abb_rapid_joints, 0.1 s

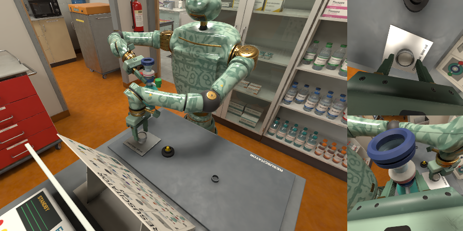R joints 99 61 -86 123 -64 51 -58, 409 -78 263, -3 86 -50, 100 4 0, 45. L joints 80 3 -70 64 105 -122 17, 560 8 70, 0 1 -100, 99 17 0, 58. Torso joints 288. Base. Camera 925 489 625, -62 -49 -61, -63 77 2
T_ROB_R: MoveAbsJ [99.5,60.7,-85.6,123.3,-63.7,51.3,-58.2], vmax, fine, tool0;
T_ROB_R: g_MoveTo 45.5;
T_ROB_L: MoveAbsJ [79.9,2.9,-69.5,64.3,105.5,-121.5,17.4], vmax, fine, tool0;
T_ROB_L: g_MoveTo 58.4;
Set_torso [287.8];
Set_base [0.0,0.0,0.0];

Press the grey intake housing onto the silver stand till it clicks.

T_ROB_R: MoveAbsJ [99.5,60.7,-85.5,123.3,-63.6,51.3,-58.2], vmax, fine, tool0;
T_ROB_R: g_MoveTo 38.9;
T_ROB_L: MoveAbsJ [80.4,3.0,-69.6,64.5,106.4,-122.2,18.0], vmax, fine, tool0;
Set_base [0.0,0.1,0.0];
